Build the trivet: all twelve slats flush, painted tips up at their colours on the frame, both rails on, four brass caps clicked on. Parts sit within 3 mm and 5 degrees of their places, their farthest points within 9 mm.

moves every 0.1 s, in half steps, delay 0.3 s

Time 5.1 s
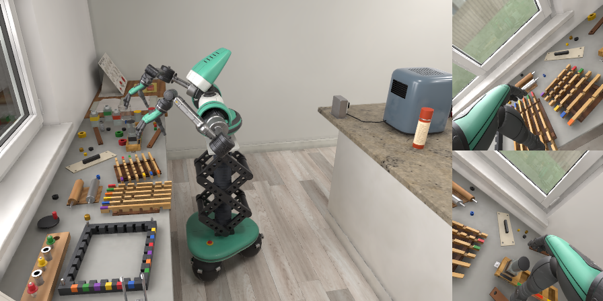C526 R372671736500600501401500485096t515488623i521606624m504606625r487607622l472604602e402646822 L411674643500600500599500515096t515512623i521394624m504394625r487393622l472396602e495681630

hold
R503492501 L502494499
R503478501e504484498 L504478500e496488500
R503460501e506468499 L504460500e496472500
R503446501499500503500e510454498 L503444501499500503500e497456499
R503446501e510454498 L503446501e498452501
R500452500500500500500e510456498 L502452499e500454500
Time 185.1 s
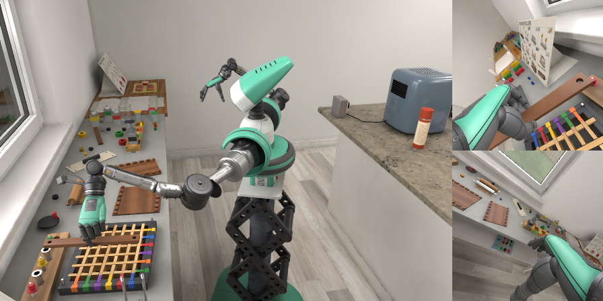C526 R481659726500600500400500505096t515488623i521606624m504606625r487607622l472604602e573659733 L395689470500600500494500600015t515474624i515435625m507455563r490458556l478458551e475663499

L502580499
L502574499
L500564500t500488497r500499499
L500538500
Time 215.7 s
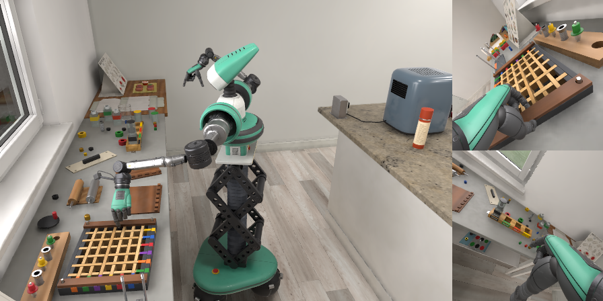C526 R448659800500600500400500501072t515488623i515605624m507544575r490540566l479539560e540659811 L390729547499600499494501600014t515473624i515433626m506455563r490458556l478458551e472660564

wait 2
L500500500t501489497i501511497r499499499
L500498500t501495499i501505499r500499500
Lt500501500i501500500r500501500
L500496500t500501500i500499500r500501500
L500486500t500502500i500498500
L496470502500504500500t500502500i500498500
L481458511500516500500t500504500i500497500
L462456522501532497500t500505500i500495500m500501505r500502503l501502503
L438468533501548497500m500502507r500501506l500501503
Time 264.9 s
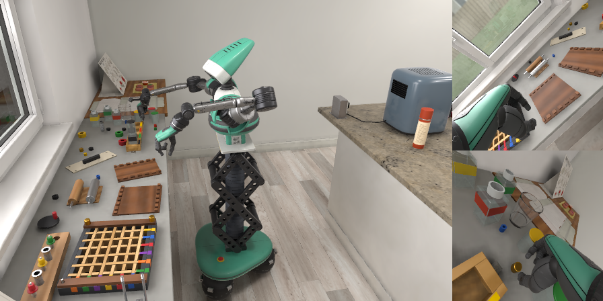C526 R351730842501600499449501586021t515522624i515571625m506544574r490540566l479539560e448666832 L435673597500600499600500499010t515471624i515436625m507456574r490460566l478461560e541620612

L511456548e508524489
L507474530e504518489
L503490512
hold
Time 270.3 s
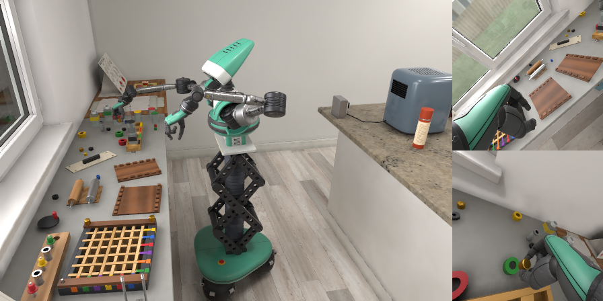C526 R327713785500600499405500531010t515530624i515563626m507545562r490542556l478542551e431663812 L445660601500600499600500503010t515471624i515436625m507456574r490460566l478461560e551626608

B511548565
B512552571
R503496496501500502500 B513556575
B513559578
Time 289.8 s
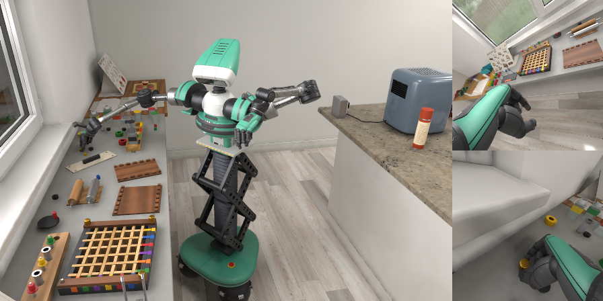C526 R282737734470594482448500585011t515528624i515565626m506543574r490540566l479539560e380668766 L516660583500600500577500564010t515471624i515436625m507456574r490460566l478461560e596626655

Rt500510497i501490497m500500497r500500497l500500497
Ri501491498
Rt501509498m500500497r500500497l501500497
Rm500500497r500500497
Rm500500497r500500497l501501498
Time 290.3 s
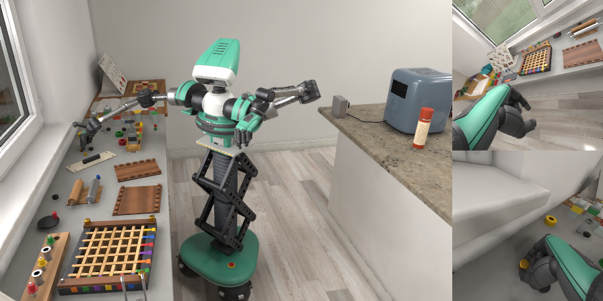C526 R282737734470594482448500586009t515529624i515563625m506544573r490540565l479539558e380668766 L516660583500600500577500564010t515471624i515436625m507456574r490460566l478461560e596626655

R500496500m500500497r500500497l500500498
R500484500
R500466500m500500497r500501497l500500498
R504438500
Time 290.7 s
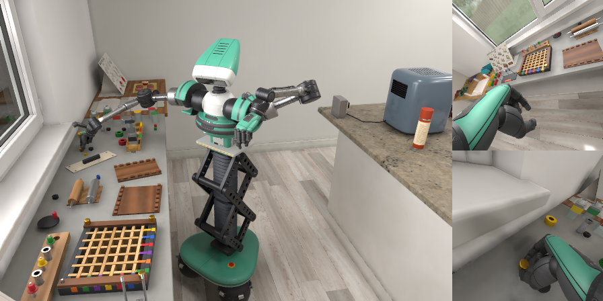C526 R282737734470594482448500585009t515529624i515563625m506544569r490540561l479540555e380668766 L516660583500600500577500564010t515471624i515436625m507456574r490460566l478461560e596626655

R513414499m500500497l500501498
R534406497m500500497r499501499
R555416494
R565446492
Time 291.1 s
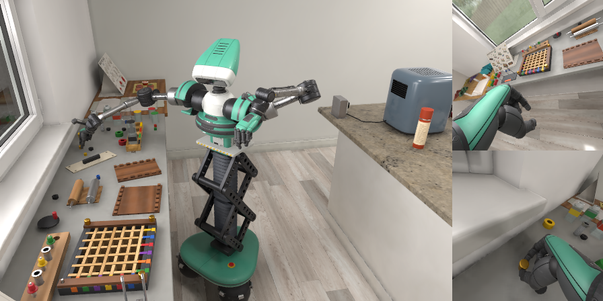C526 R283730734470594482448500585009t515529624i515563625m506544566r491541558l479540553e380666768 L516660583500600500577500564010t515471624i515436625m507456574r490460566l478461560e596626655

R562474491501500497500m500501499r500501499l500501499
R540492495
R514500498
hold
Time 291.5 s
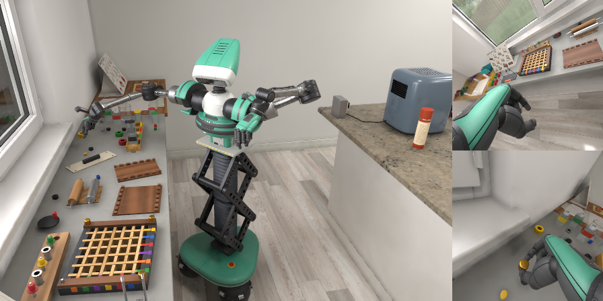C526 R292713733470594482448500586009t515529624i515563625m506544563r490542557l479541551e384661777 L517660583500600500577500564010t515471624i515436625m507456574r490460566l478461560e596626655

hold
hold
hold
B501501501
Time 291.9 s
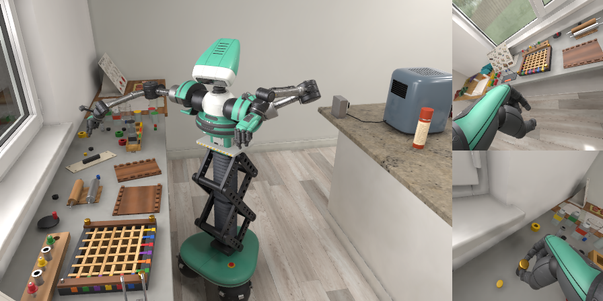C526 R297712733471594483448500586010t515529624i515563625m506545563r490542556l478541551e386660779 L516660583500600500577500564010t515471624i515436625m507456574r490460566l478461560e596626655

B504505503
B509510507
B515516511
B520521514
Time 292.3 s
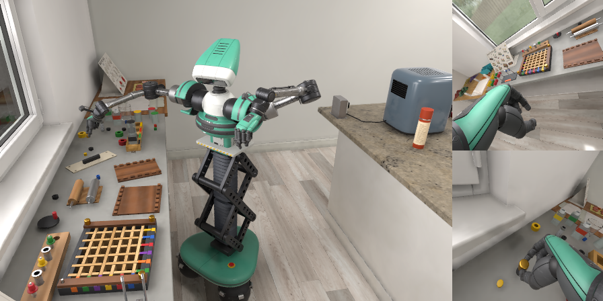C526 R297712732471594482448500585010t515529624i515563625m506545563r490542556l478541551e386660779 L517660583500600500577500564010t515471624i515436625m507456574r490460566l478461560e596626655

B524526518
B528531521
B532535524
B535539526
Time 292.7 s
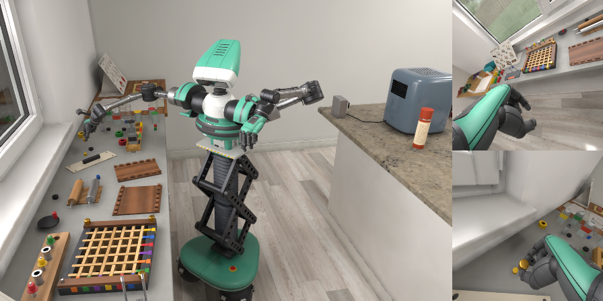C526 R298712716472594481445500584010t515529624i515563625m506545563r490542556l478541551e385660768 L522660575500600499575500567010t515471624i515436625m507456574r490460566l478461560e599626650

B538542529
B541546532
B544549534
B545551535
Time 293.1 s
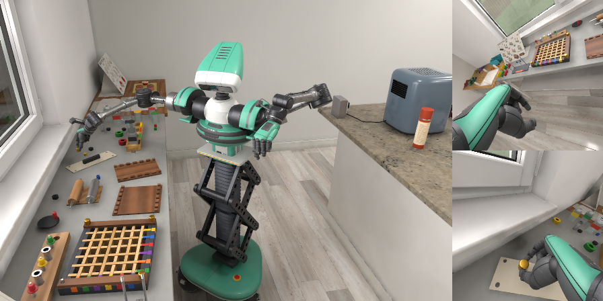C526 R301712682473594479439500579010t515529624i515563625m506545563r490542556l478541551e384660741 L535660557501600500570500572010t515471624i515436625m507456574r490460566l478461560e605626638

B546552535
B547553536
B548554536
B547553536
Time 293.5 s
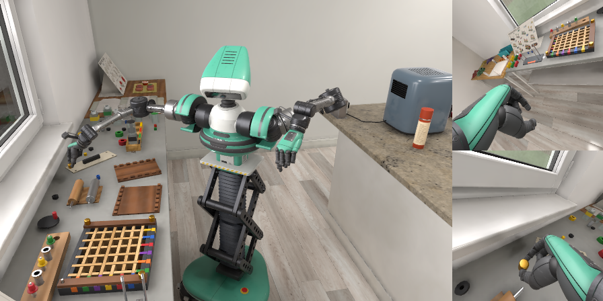C526 R309712635475594477432500573010t515529624i515563625m506545563r490542556l478541551e385660703 L554660534501600500562500578010t515471624i515436625m507456574r490460566l478461560e616626623

B546552535
B545550535
B543549533
B541546531
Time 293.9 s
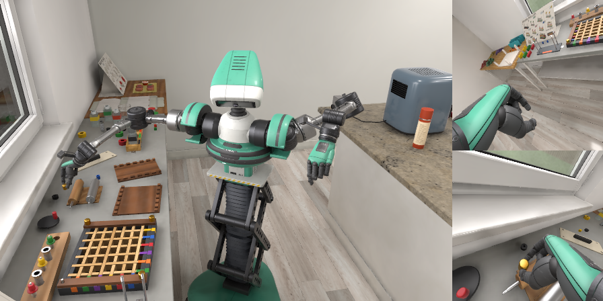C526 R322712586478594475424500565010t515529624i515563625m506545563r490542556l478541551e391660662 L577660511500600500553500585010t515471624i515436625m507456574r490460566l478461560e629626606

B538543529
B536539527
B532535524
B528530521
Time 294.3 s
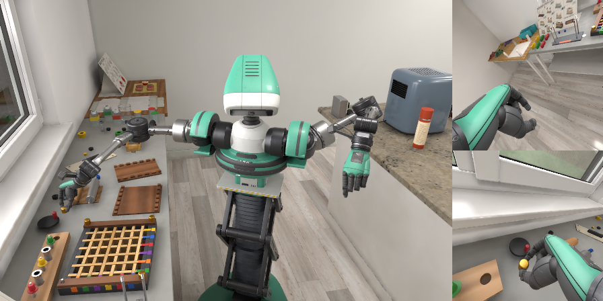C526 R339712544480594473419500558010t515529624i515563625m506545563r490542556l478541551e401660626 L600660494500600500545500589010t515471624i515436625m507456574r490460566l478461560e643626593

B523526518
B519521515
B514516511
B510510507
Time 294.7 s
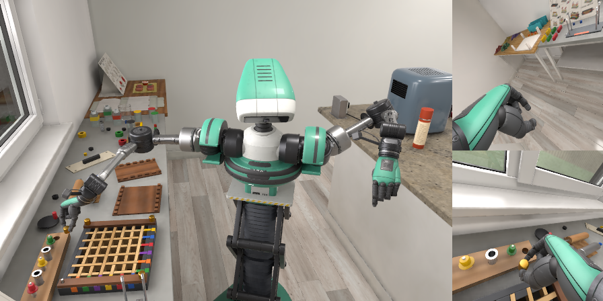C526 R354712514482594472415500552010t515529624i515563625m506545563r490542556l478541551e410660599 L617660482500600500539500592010t515471624i515436625m507456574r490460566l478461560e653626584

hold
hold
hold
hold
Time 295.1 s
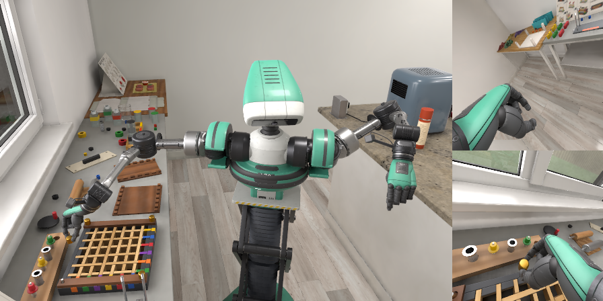C526 R361712502483594471413500550010t515529624i515563625m506545563r490542556l478541551e415660586 L625660478500600500536500593010t515471624i515436625m507456574r490460566l478461560e659626580

hold
hold
hold
hold
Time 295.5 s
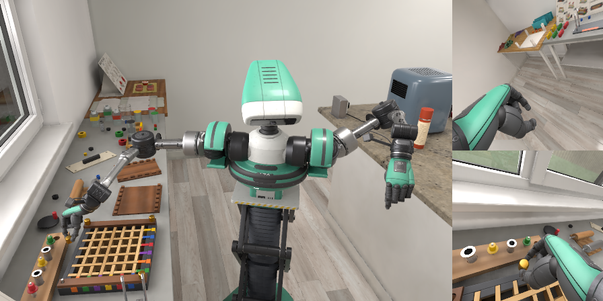C526 R359712503483594471413500550010t515529624i515563625m506545563r490542556l478541551e415660586 L623660479501600500536500593010t515471624i515436625m507456574r490460566l478461560e659626580

hold
R503500474500486500500
R508498441500470500500
R510498409500456500500
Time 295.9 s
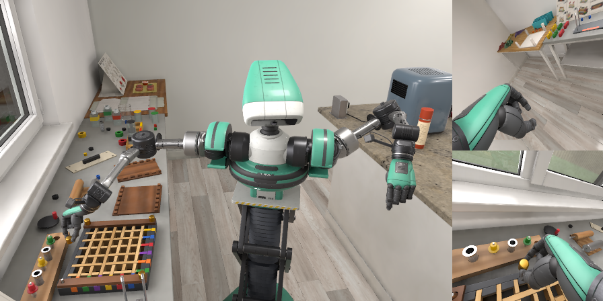C526 R360712503483594471413500550010t515529624i515563625m506545563r490542556l478541551e415660586 L624660478500600500536500593010t515471624i515436625m507456574r490460566l478461560e659626580

R513500392498448501500
R514500383498442501500
R514504388498444501500
R509520421498460501500
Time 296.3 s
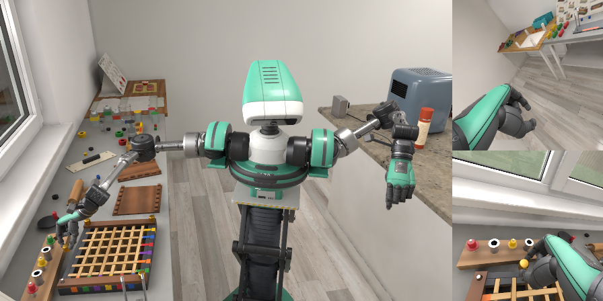C526 R362712489491594468404500528010t515529624i515563625m506545563r490542556l478541551e415661581 L624660478500600500536500593010t515471624i515436625m507456574r490460566l478461560e659626580

R506536455498478501500
R501530484498490501500
hold
hold
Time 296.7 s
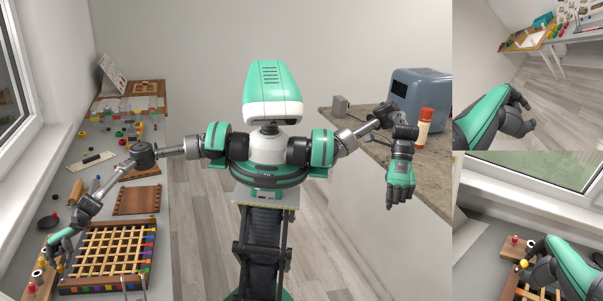C526 R365715469502594466400501495010t515529624i515563625m506545563r490542556l478541551e416665569 L624660478500600500536500593010t515471624i515436625m507456574r490460566l478461560e659626580

hold
R499506498
R497512499
R497516499
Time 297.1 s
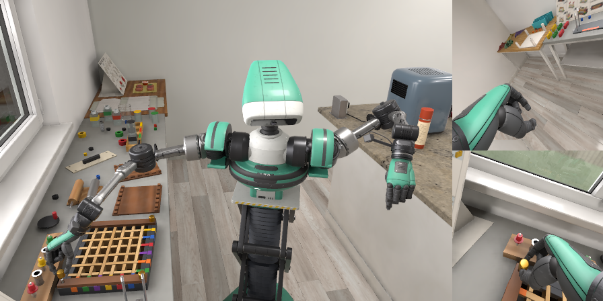C526 R365718468503594466400500492010t515529624i515563625m506545563r490542556l478541551e416666568 L624660478500600500536500593010t515471624i515436625m507456574r490460566l478461560e659626580

R497516499
R497512499
R498508501
R500506500
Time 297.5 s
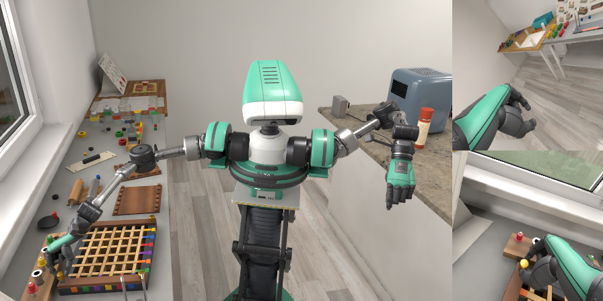C526 R364721468503594466400500492010t515529624i515563625m506545563r490542556l478541551e416667567 L624660478500600500536500593010t515471624i515436625m507456574r490460566l478461560e659626580

R498508501t501507499i501493498r500501500
R499514498t500508498i501492497
R499520498t500508498i501491497
R501518497
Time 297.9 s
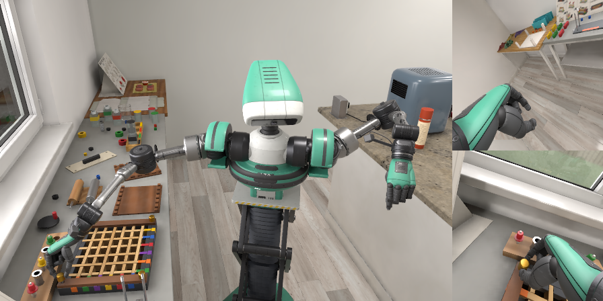C526 R364722468503594466400500492009t516530624i515563625m506545563r490542556l478541551e417667567 L624660478500600500536500593010t515471624i515436625m507456574r490460566l478461560e659626580

Rt500507498i501494498
Rt501509498
Rt501510498i501494499
R496502502t501508498i501495499
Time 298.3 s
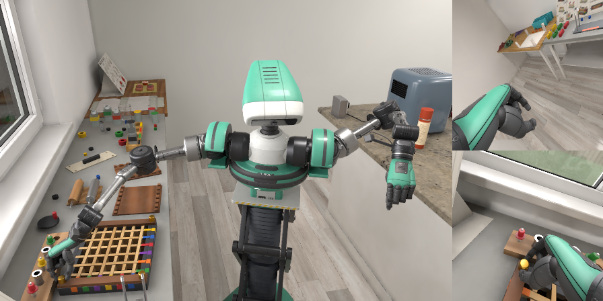C526 R364725468503594466400500492010t515528624i515562625m506545563r490543556l478541551e417668566 L624660478500600500536500593010t515471624i515436625m507456574r490460566l478461560e659626580

R498504501t500502500i500498500
Rt500499500i500500499
Rt500499500i500501500
R498502501t500498500i500502500
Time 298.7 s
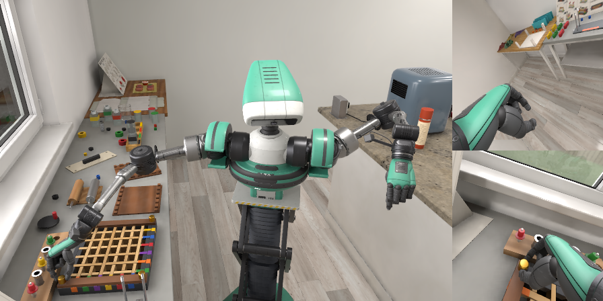C526 R364725468503594466400500492010t515528624i516562625m506545563r490543556l478541551e417668566 L624660478500600500536500593010t515471624i515436625m507456574r490460566l478461560e659626580

R498490501t500498500i500503500
R500476500
R505472502
R510478502
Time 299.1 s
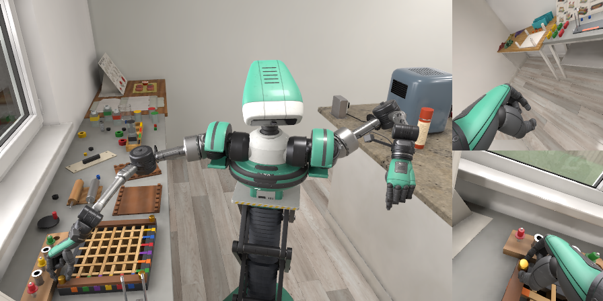C526 R364725468503594466400500492014t515526625i516563625m506545563r490543556l478541551e417668566 L624660478500600500536500593010t515471624i515436625m507456574r490460566l478461560e659626580

R510488502i500501501m500499504r500498503l500499503
Ri500502501m500499506r500497504
R500500500i500502501m500500506r500498506l501498506
Rm500500507r500500504l501499503
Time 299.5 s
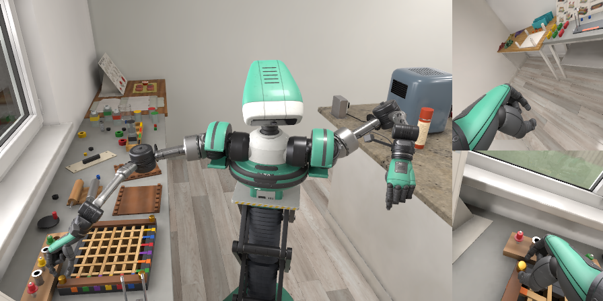C526 R365720468503594466400500492015t515525625i516565625m506545563r490543556l478541551e416667568 L624660478500600500536500593010t515471624i515436625m507456574r490460566l478461560e659626580

Rr500500503l500500502
Ri500501500m500499503r500500502l500500502
Rt500506500i500494500m500500502r500500503l500500504
R502500499r500500503
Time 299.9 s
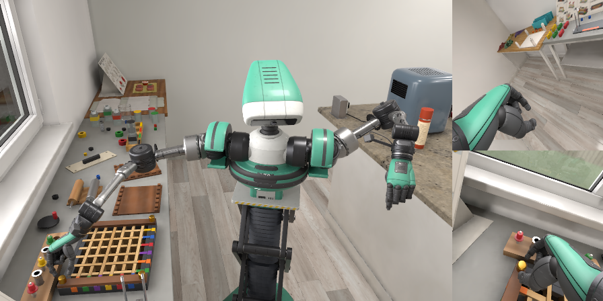C526 R365720468503594466400500492016t515525625i516568626m506544571r490541562l479539556e416667568 L624660478500600500536500593010t515471624i515436625m507456574r490460566l478461560e659626580

R501502497t500506500i500493500
Rt499505500i500493500
R500502500t499505500i500493500
Rt500505500i501493500
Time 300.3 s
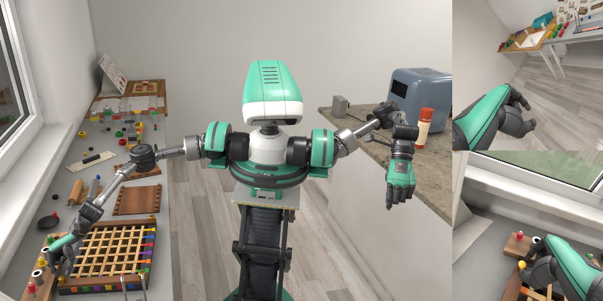C526 R366720468503594466400500492009t515530625i516563626m506544574r490540566l478539560e416667568 L624660478500600500536500593010t515471624i515436625m507456574r490460566l478461560e659626580

R501502502t500505500i501492499
R500504500t500505500
Rt500505500
R502506499t500506500
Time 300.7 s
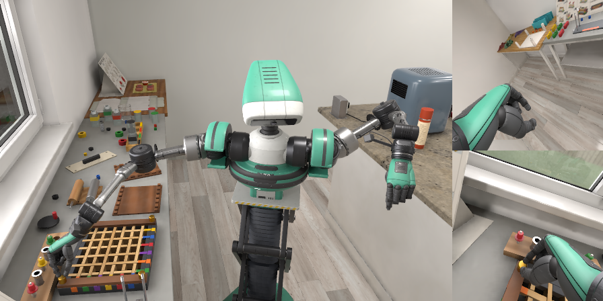C526 R365721468503594466400500492000t515536625i516557627m506544574r490540566l478540560e416667568 L624660478500600500536500593010t515471624i515436625m507456574r490460566l478461560e659626580

R502510499t500505498i501492497r500500499l501500499
R504514498t501507497i502488497m500500498r500500497l501500498
R504520498m500500497l500500497
R506524499m500500497r500500497
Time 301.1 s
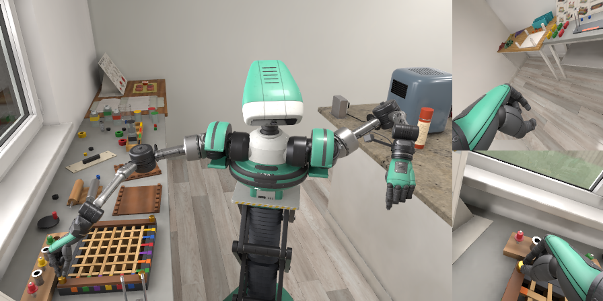C526 R365721468503594465400500492000t515539625i516555626m506544574r490540566l478540560e416667568 L624660478500600500536500593010t515471624i515436625m507456574r490460566l478461560e659626580

R506528499m500500497r500500497l500500498
R505534497
R505538497m500500497r500501498l500501498
R506542495
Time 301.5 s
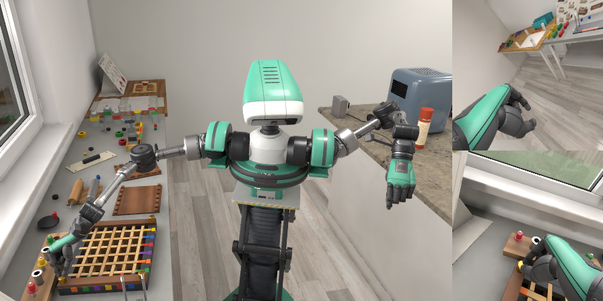C526 R365721469502593464400499493000t516539624i517555626m506544570r490540562l479540557e416667568 L624660479500600500536500593010t515471624i515436625m507456574r490460566l478461560e659626580

R506544495
R506548495
R506554495
R493508494502500499500
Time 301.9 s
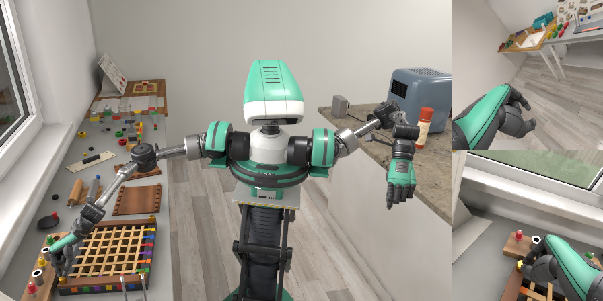C526 R365722469502593464400499493000t516540624i517554626m506544568r490541560l478541555e416667568 L625660479500600500536500593010t515471624i515436625m507456574r490460566l478461560e659626580

hold
hold
hold
hold
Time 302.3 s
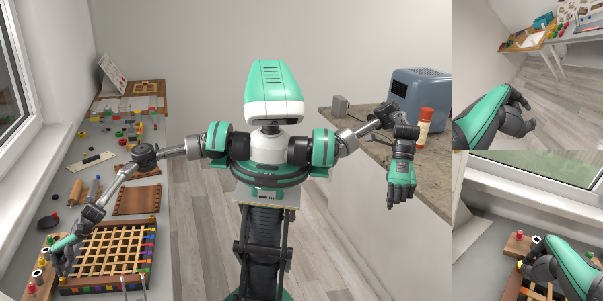C526 R365721469501593463400498492000t515539625i517552626m506544568r490541560l478541555e416667569 L625660479500600500536500593010t515471624i515436625m507456574r490460566l478461560e659626580

hold
R498494496t501506498i501495499
R502476499502498499500t500496499i499507501m500500502r500500502l501499501
R517458508506490499500t500482501i498523502m500500505l501498503
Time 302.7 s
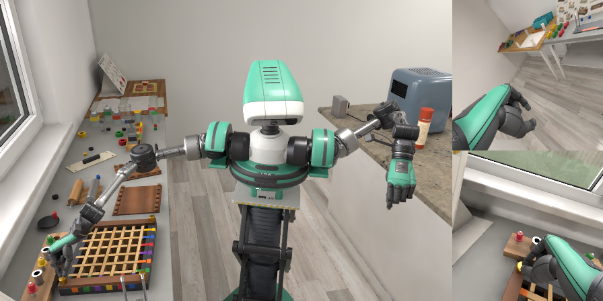C526 R365721468502593463400499492000t515538625i517550625m506544568r490541560l478541555e416667568 L624660479500600500536500593010t515471624i515436625m507456574r490460566l478461560e659626580

R537450522515480499500t500475500i498528500m500500506l500499504
R551448529519472502500i499523499m500499504r499500502
R555452532521470503500m500500502l500500502
R556454531522470505500r500500502
